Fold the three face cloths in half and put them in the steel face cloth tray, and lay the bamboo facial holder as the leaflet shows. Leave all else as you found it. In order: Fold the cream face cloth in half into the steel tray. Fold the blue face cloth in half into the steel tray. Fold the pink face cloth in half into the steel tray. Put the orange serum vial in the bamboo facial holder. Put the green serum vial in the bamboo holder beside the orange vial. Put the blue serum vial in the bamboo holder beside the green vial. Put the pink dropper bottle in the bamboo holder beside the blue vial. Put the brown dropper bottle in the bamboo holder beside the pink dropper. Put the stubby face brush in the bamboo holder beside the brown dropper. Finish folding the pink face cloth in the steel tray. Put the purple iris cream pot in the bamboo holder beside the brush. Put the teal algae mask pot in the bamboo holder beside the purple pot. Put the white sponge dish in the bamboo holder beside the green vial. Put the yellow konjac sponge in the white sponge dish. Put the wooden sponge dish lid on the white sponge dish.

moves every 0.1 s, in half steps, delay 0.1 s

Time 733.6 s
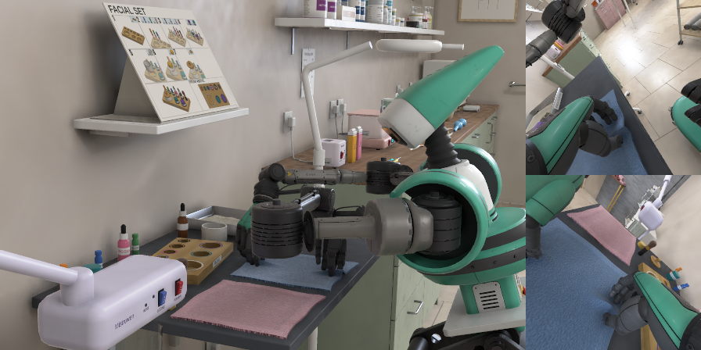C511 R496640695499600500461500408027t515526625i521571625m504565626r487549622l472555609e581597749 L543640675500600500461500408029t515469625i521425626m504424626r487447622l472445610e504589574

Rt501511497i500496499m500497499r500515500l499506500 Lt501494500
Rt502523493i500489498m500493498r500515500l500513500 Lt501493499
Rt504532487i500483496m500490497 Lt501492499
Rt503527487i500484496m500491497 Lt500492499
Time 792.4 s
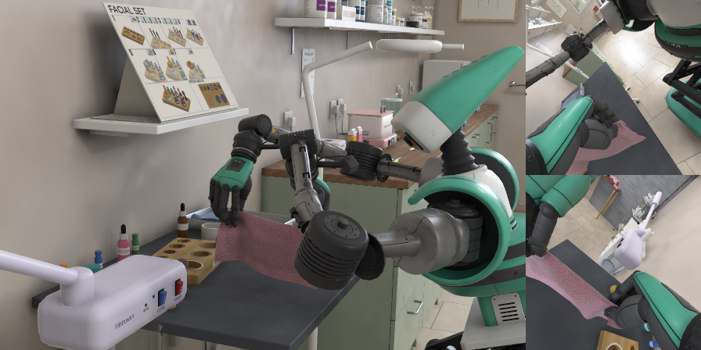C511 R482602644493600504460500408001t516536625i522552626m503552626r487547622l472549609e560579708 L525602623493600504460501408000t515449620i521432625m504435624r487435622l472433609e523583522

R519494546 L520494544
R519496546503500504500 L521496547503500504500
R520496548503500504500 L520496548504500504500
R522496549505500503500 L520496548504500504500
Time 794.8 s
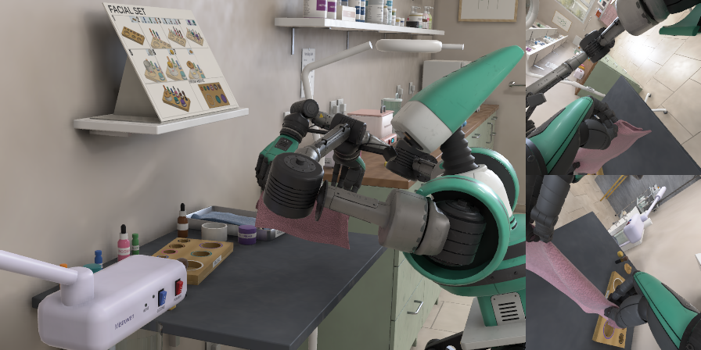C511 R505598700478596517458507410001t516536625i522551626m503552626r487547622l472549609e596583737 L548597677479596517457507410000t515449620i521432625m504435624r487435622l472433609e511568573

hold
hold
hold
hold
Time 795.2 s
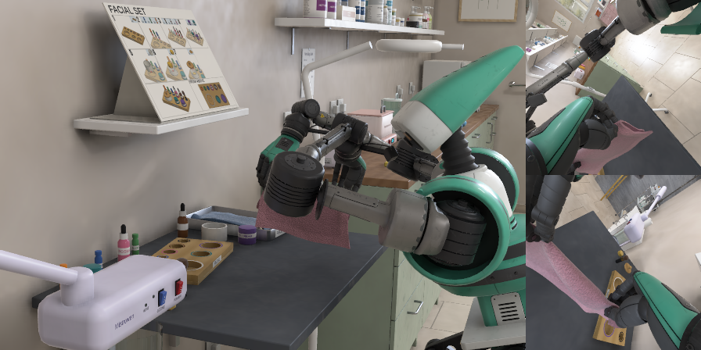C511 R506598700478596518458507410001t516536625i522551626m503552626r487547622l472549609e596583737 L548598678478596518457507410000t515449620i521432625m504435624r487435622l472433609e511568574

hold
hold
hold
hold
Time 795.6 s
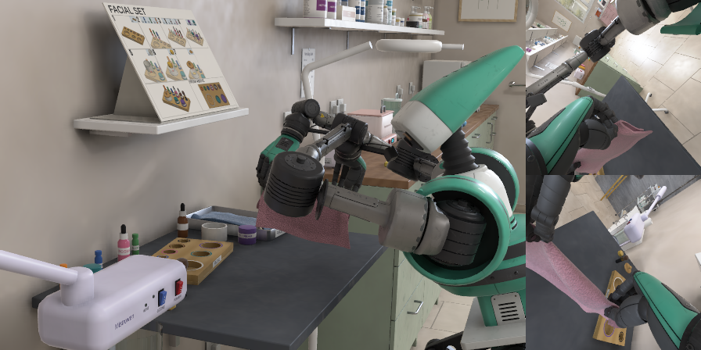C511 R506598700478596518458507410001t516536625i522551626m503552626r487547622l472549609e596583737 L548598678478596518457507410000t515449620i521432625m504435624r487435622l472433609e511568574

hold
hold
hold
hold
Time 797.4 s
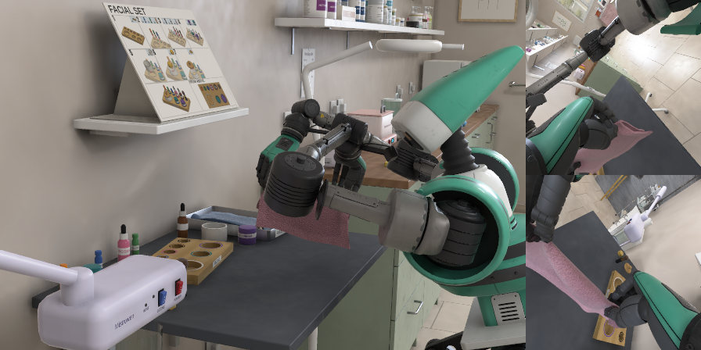C511 R506598700478596518458507410001t516536625i522551626m503552626r487547622l472549609e596583737 L548598678478596518457507410000t515449620i521432625m504435624r487435622l472433609e511568574

hold
B502497500
B507489500
B514478500
B520468500
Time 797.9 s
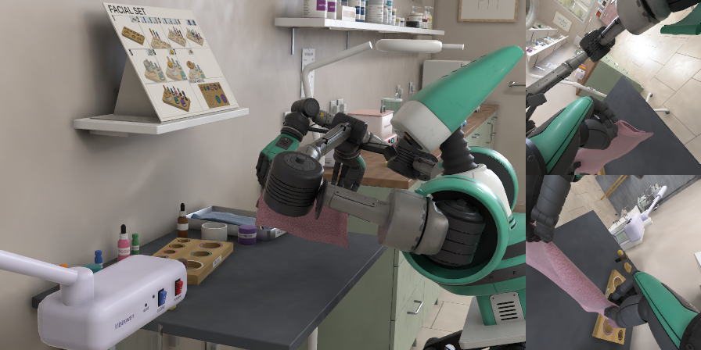C511 R505597702478596518458507410001t516536625i522551626m503552626r487547622l472549609e596583739 L547597680478596518457507410000t515449620i521432625m504435624r487435622l472433609e510568576

B525460500
B529453500
B532448500
B534445500
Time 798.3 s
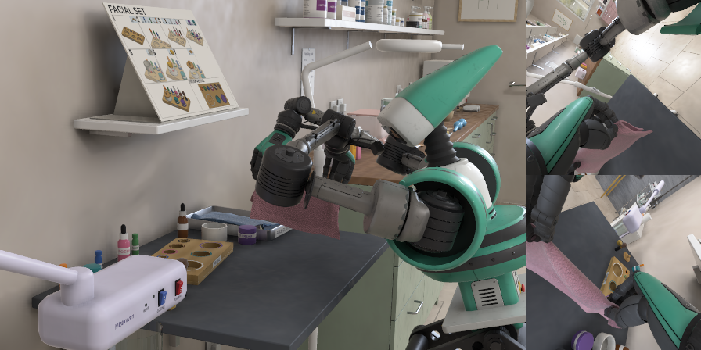C511 R501598724478596518458507410001t516536625i522551626m503552626r487547622l472549609e592583758 L543597701478596518457507410000t515449620i521432625m504435624r487435622l472433609e507568594

B535445500
B534446500
B532449500
B529454500
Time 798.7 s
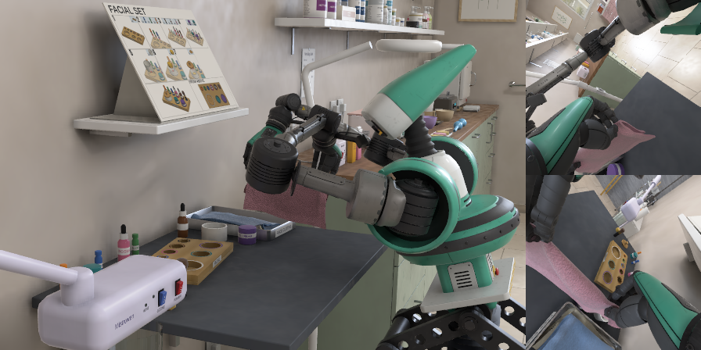C511 R496598752478596517458507410001t516536625i522551626m503552626r487547622l472549609e587583785 L538598729478596517457507410000t515449620i521432625m504435624r487435622l472433609e502568621

B525460499
B519469499
B513479500
B507489500
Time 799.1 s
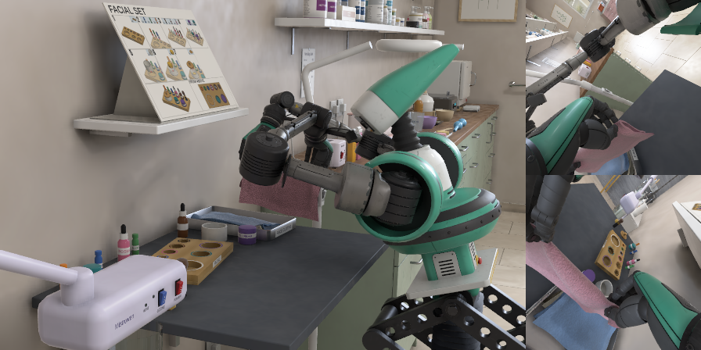C511 R492598771478596517458507410001t516536625i522551626m503552626r487547622l472549609e583583805 L535598748478596517457506410000t515449620i521432625m504435624r487435622l472433609e498568642

R502494492
hold
hold
hold
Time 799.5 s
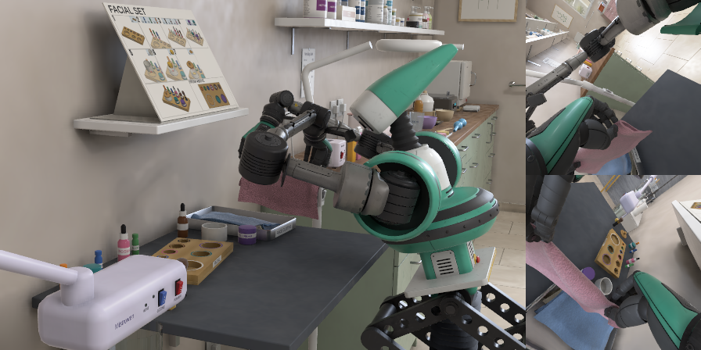C511 R492597771478596518458507410001t516536625i522551626m503552626r487547622l472549609e583583808 L535597749478596518457507410000t515449620i521432625m504435624r487435622l472433609e497568645

hold
hold
hold
hold
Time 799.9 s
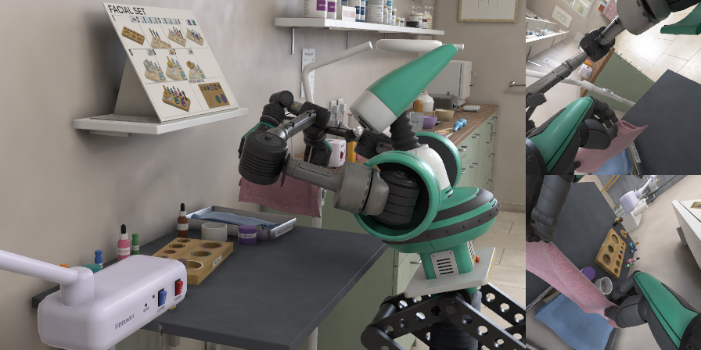C511 R492598772478596518458507410001t516536625i522551626m503552626r487547622l472549609e583583809 L535598749478596518457507410000t515449620i521432625m504435624r487435622l472433609e497568645

hold
hold
hold
hold
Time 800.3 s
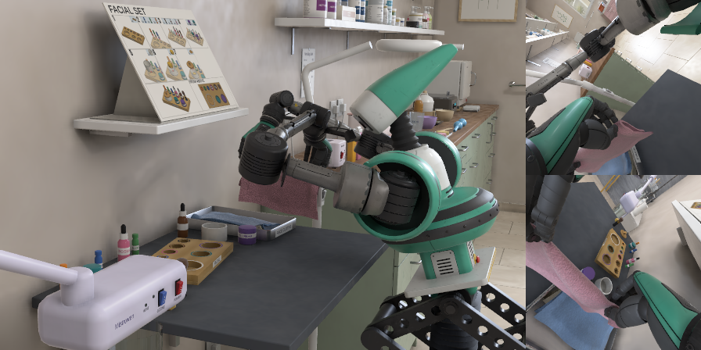C511 R492598772478596518458507410001t516536625i522551626m503552626r487547622l472549609e583583808 L535598749478596518457507410000t515449620i521432625m504435624r487435622l472433609e497568645

R496500507503500499500 L496500507503500499500
R492500516504500500500 L490500515504500500500
R488500523506500501500 L486502522504500500500
R486500527507500499500 L485502526507500499500
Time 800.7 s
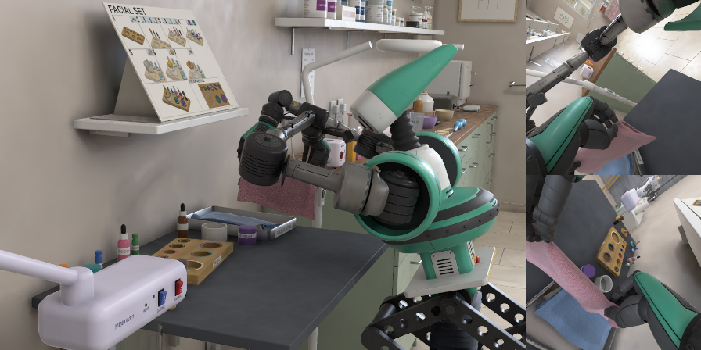C511 R491598774478596519458509410001t516536625i522551626m503552626r487547622l472549609e582583808 L533598751479596519457509410000t515448620i521432625m504435624r487435622l472433609e497569645

R485500530507500499500 L484502528509500500500
R485500530507500499500 L483502529509500500500
R484500532509502500500 L481502533509500500500
R482500536512502499500 L480502535509500500500
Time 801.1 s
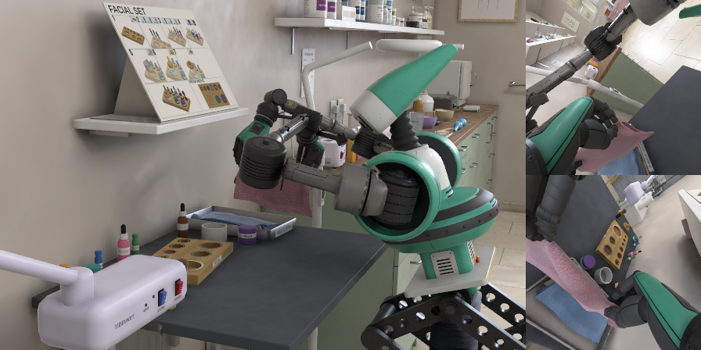C511 R488598781479595524458514410001t516536625i522551626m503552626r487547622l472549609e580582807 L530598758479595525457514411000t515448619i521432625m504435624r487435622l472433609e497571648

R479500537512500499500 L479502537510500498500
R479500537510500498500 L479500537510500498500
R478502538507502499500 L477502536509502500500
R478502538507502499500 L475502537507502499500
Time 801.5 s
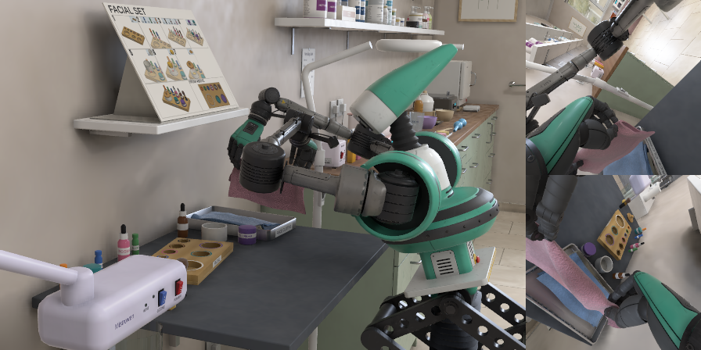C511 R484598788480593531457520412001t516536625i522551626m503551626r487547622l472549609e577580806 L526599765480593530457519412000t515448619i521432625m504435624r487435622l472433609e497574652

R477502537507500499500 L476504535505500498500e503508520
R473502536506500501500 L474502534505500498500e504504518
R474502534504502500500 L473502531504502500500
R475502532 L473504531504502500500
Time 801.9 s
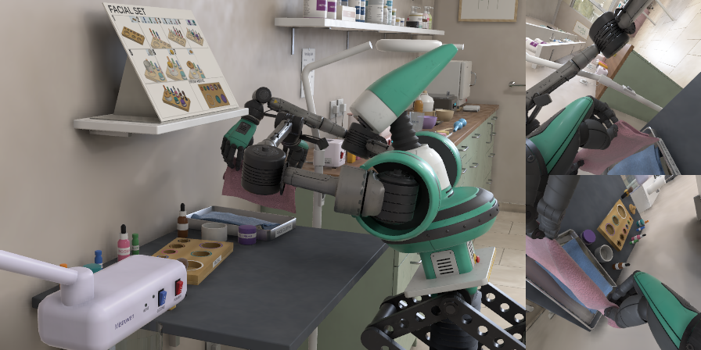C511 R478599797481592535457524413001t516536625i522551626m503551626r487547622l472549609e572579803 L519599774481592535457524413000t515448619i521432625m504435624r487435622l472433609e498576656

R476502530503500499500 L476504530
R477502531505502498500 L477502528503500499500
R479502528 L478502525503500499500
R481500524 L480502521503502499500
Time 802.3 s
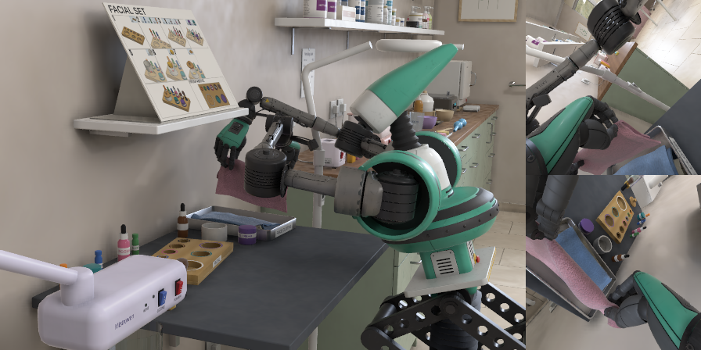C511 R473600804483591537456526414001t516536625i522551626m503551626r487547622l472549609e567578799 L514600780482591537456526414000t515448619i521432625m504435624r487435622l472433609e499579661

R485500521503500499500 L484500519503502499500
R486500518 L487502516
R493500510 L493502510
hold
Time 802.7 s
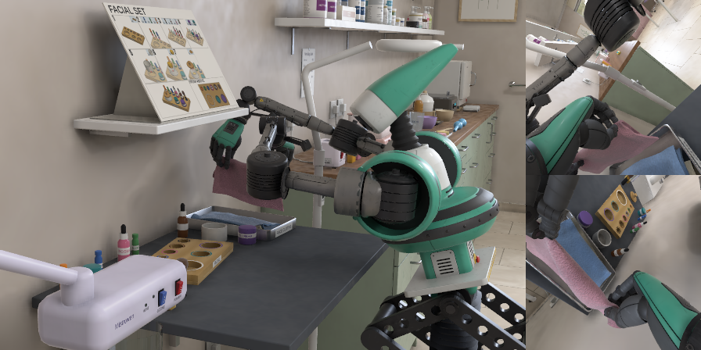C511 R470600808483591538456527415001t516536625i522551626m503551626r487547622l472549609e562576795 L511601784483591538456527415000t515448619i521432625m504435624r487435622l472433609e500581664

hold
hold
hold
hold
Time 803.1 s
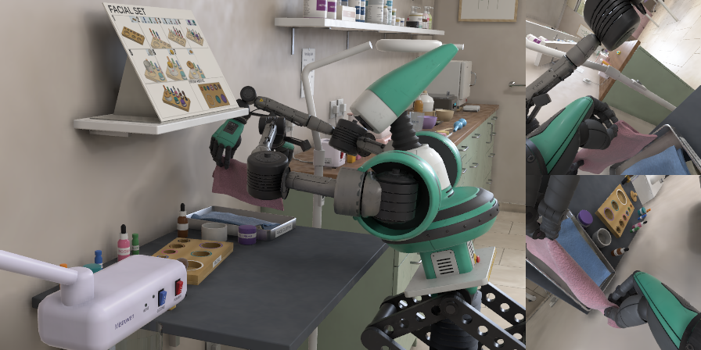C511 R470600808483591538456528415001t516536625i522551626m503551626r487547622l472549609e562576795 L511601784483591538456527415000t515448619i521432625m504435624r487435622l472433609e500581665

hold
hold
hold
hold
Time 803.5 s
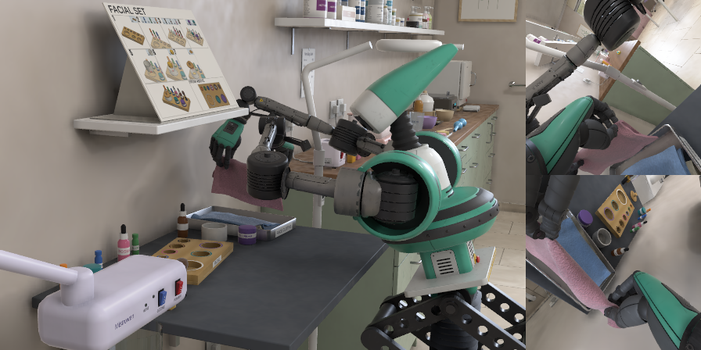C511 R470600808483591538456528415001t516536625i522551626m503551626r487547622l472549609e562576795 L511601784483591538456527415000t515448619i521432625m504435624r487435622l472433609e500581665

hold
hold
hold
R501504498 L503500499
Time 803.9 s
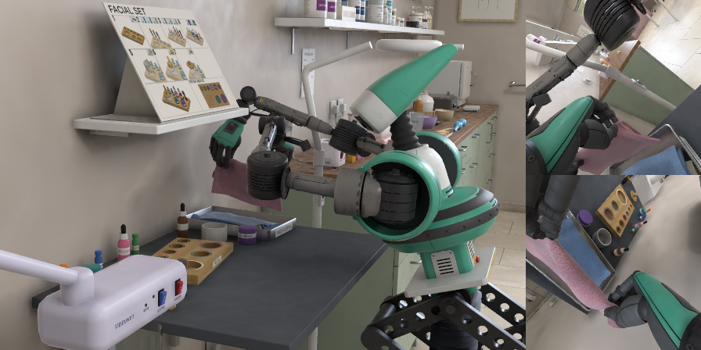C511 R470600808483591538456528415001t516536625i522551626m503551626r487547622l472549609e562576795 L511601784483591538456527415000t515448619i521432625m504435624r487435622l472433609e500581665

R503508499 L503504499501500498500
R503512499 L504506497
R504512497 L504506497
R505514498499500497500 L505508498
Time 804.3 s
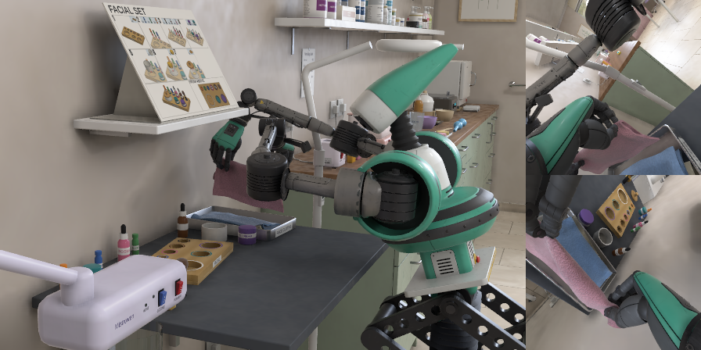C511 R470602808483591538456528415001t516536625i522551626m503551626r487547622l472549609e562577796 L511602784484591538456528415000t515448619i521432625m504435624r487435622l472433609e500582664

R507514499 L505508498498500499500
R505514498 L505508498
R505516498500502500500 L504510497
R505518498498502499500 L504510497501502498500
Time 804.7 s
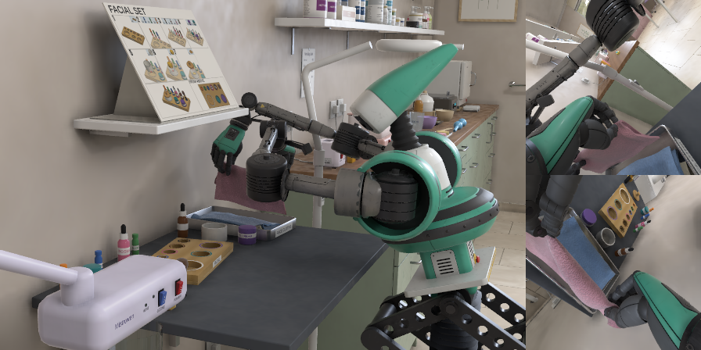C511 R471605808484591538456528415001t516536625i522551626m503551626r487547622l472549609e564578797 L512604784484591537456527414000t515448619i521432625m504435624r487435622l472433609e500582664

R505518498 L504510497499502497500
R504516497 L504510496
R504518496 L504512496
R503518495499500497500 L504512493
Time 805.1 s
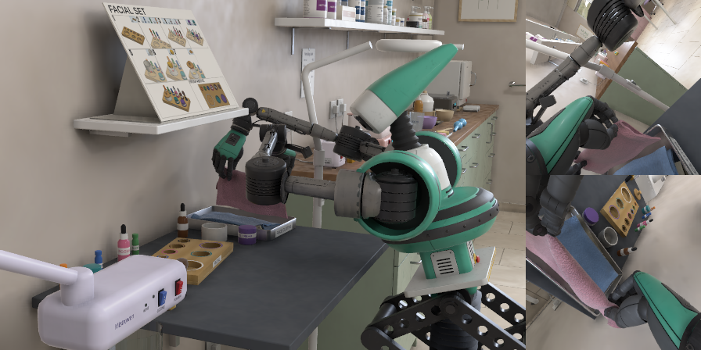C511 R472609807485592537455527415001t516536625i522551626m503551626r487547622l472549609e565581799 L513606783485592537456528415000t515448619i521432625m504435624r487435622l472433609e500584664

R501516494498500499500 L500514491498500499500e496498491
R498516490 L496514489
R498516490497500501500 L496514489497500501500
R496514489 L497514487497500501500
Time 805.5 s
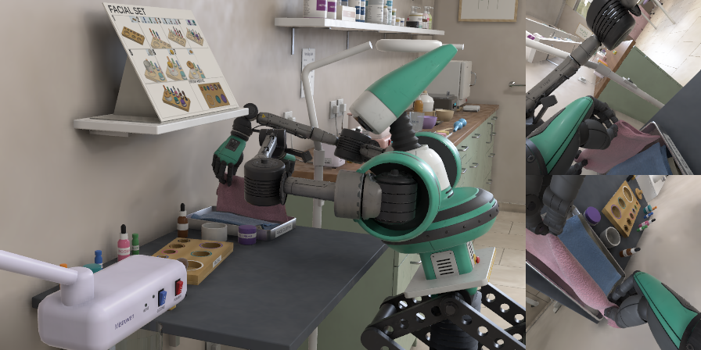C511 R472613806485592536456526414001t516536625i522551626m503551626r487547622l472549609e566583800 L512610781486592536456527414000t515448619i521432625m504435624r487435622l472433609e499584662

R496514487497500501500 L497516485497500501500
R494514486497500501500 L493516483497500501500
R494514486496500503500 L492516485497500501500
R494514486 L492518485496500503500
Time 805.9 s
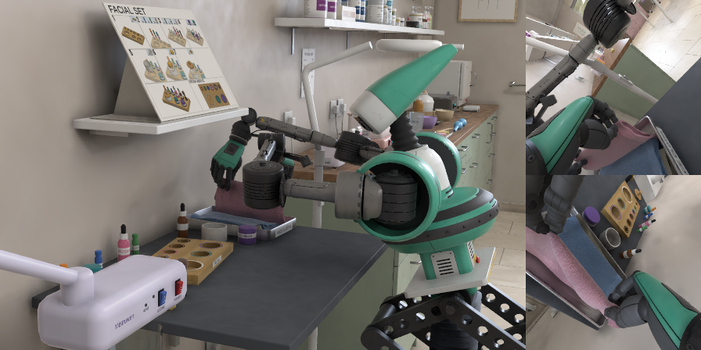C511 R471616803485593534455525414001t516536625i522551626m503551626r487547622l472549609e566585800 L511613778485593535456525414000t515448619i521432625m504435624r487435622l472433609e498586659

R495514488497500501500 L493518483496500503500
R494512486496500503500 L493516483497500501500
R492512485 L493516483497500501500
R492512485497500501500 L493516483496500503500
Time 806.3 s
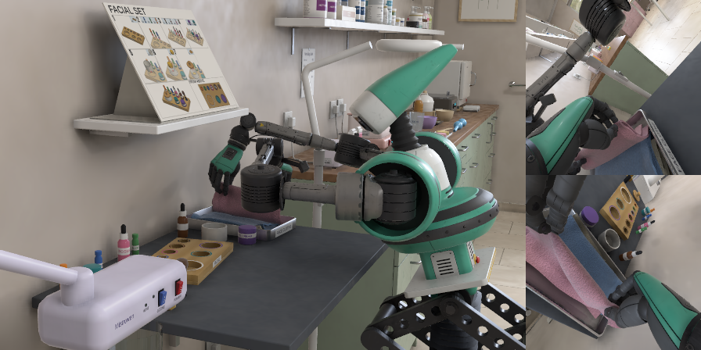C511 R469620800483593532455522413001t516536625i522551626m503551626r487547622l472549609e566587800 L510617775484593533455523413000t515448619i521432625m504435624r487435622l472433609e497587656

R492512485496500503500 L493514483495500502500
R494512486496500503500 L493514483495500502500
R494510486496500503500 L491512482496500503500
R493510483495500502500 L491512482496500503500
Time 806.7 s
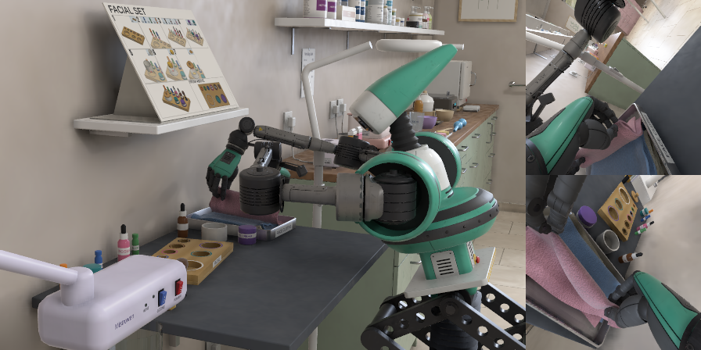C511 R467623797482594530455519413001t516536625i522551626m503551626r487547622l472549609e565588799 L508620771482594530455519413000t515448619i521432625m504435624r487435622l472433609e496588654

R493510483495500502500 L491512482495500502500
R493510483496500503500 L493512483495500502500
R493508483496500503500 L493512483496500503500
R492508485496500503500 L493510483496500503500
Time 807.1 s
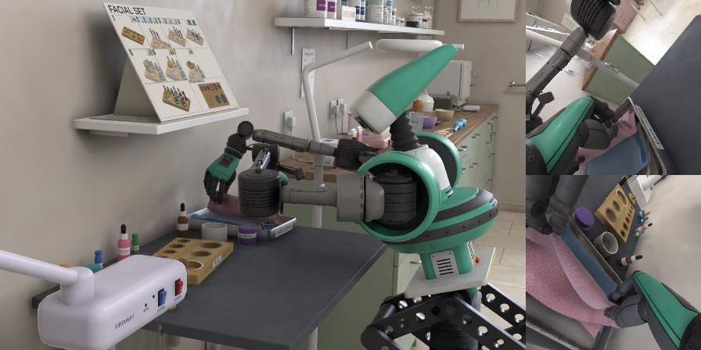C511 R466625794481594527454516412001t516536625i522551626m503552626r487547622l472549609e565590799 L506623767481594527455516412000t515448619i521432625m504435624r487435622l472433609e496589651

R494508486496500503500 L493510483495500502500
R494508486496500503500 L493510483e499494488
R494506486496500503500 L492510485496500503500
R494506486496498503500 L494506486496500503500
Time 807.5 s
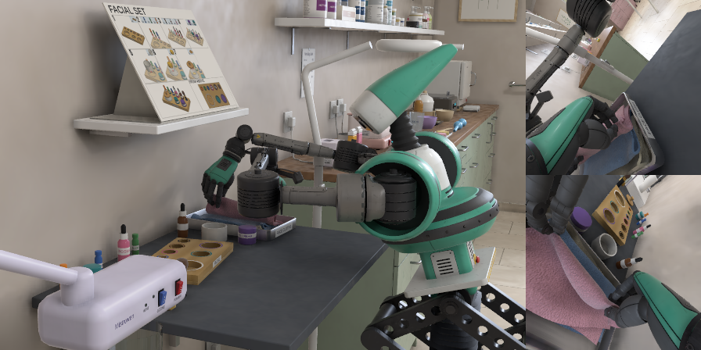C511 R464627790479595524454512412001t516536625i522551626m503552626r487547622l472549609e564591799 L504625763480595524455513412000t515448619i521432625m504435624r487435622l472433609e495589648

R496508487 L496510487
R494506490497500501500 L493508487497500501500
R494506490495500502500 L493508487496500503500
R496506489 L495506488
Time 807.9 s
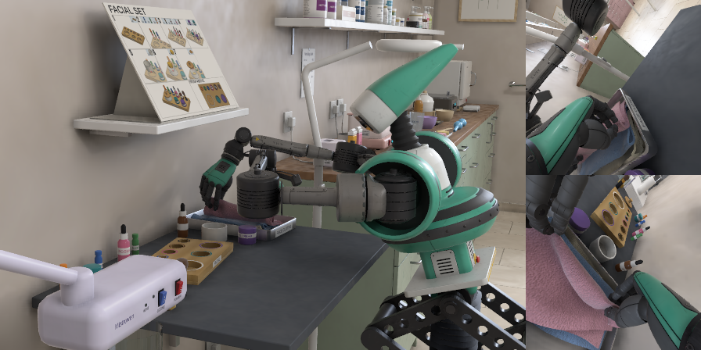C511 R463628788478595522454510412001t516536625i522551626m503552626r487547622l472549609e564592798 L503627761479595522454510412000t515448620i521432625m504435624r487435622l472433609e495589646

R496504489 L496506489497500501500
R496504491499500502500 L496506489497500501500
R497504492 L496506491497500501500
R500502496497500501500
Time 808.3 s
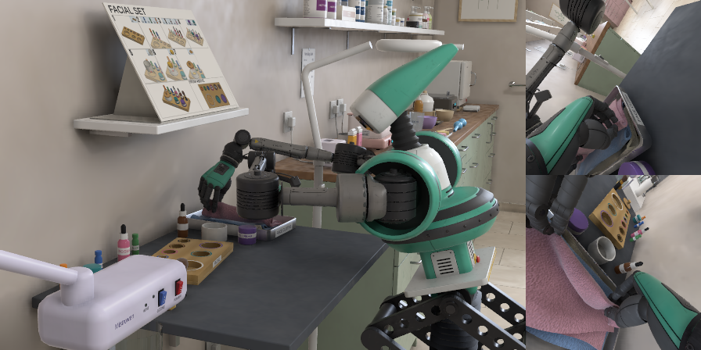C511 R462630785477595520454508411001t516536625i522551626m503552626r487547622l472549609e563593797 L501629758477595520454508411000t515448620i521432625m504435624r487435622l472433609e495589645

Lm500505499
L501498498
Lr500501500
Lt503483490m501505498l500501500
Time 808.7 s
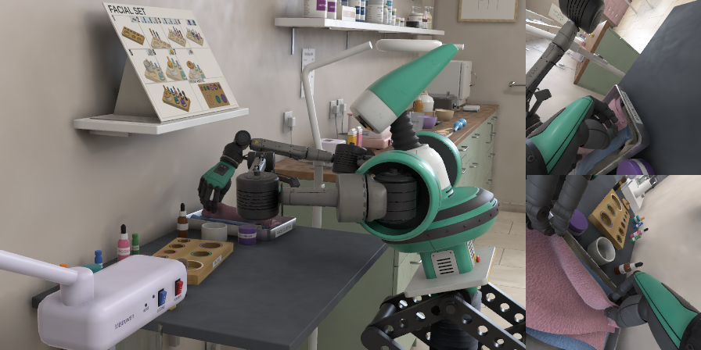C511 R462630785477595519454507411001t516536625i522551626m503552626r487547622l472549609e563594797 L501629758477595520454508411000t515449620i521432625m504435624r487435622l472433609e495589644

R499500497505500498500
R498500495508500497500 L499500497
R496500491510500494500 L497500496
R496500491513500493500 L498500495
